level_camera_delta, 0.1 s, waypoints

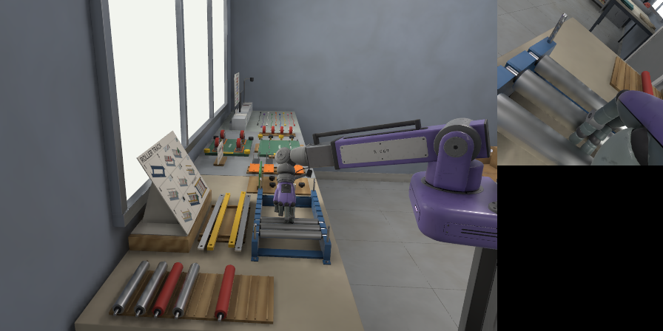R 150 574 1205, 2 100 0, -10 0 -99, 33, tips 14 20 122, 24 71 123, 6 67 121, -8 29 67, -17 31 58. Base. Camera 633, 0 29 96, 100 -1 0

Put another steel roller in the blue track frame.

R500501499500500500507t501501500i500503500m500513502r499501504l500500506 B500500500
